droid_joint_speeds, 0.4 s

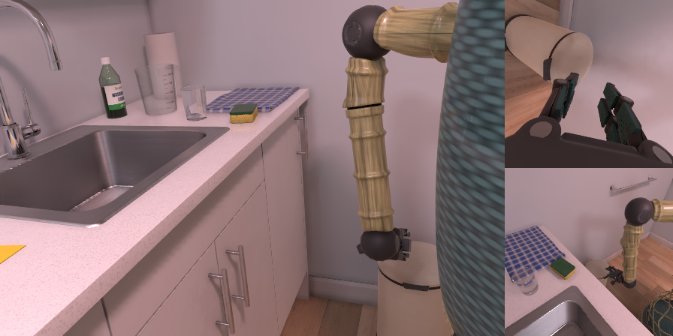R joints 96 -10 6 108 -117 -70 95, 614 -259 534, 48 -72 -51, 36 -37 86, 46. Torso joints 564. Camera -193 500 1209, 86 -36 -36, -41 -91 -9

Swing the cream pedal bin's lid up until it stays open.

[-0.62, 0.01, -0.14, -0.36, -0.30, -0.53, 0.31, 0.62, 0.002]
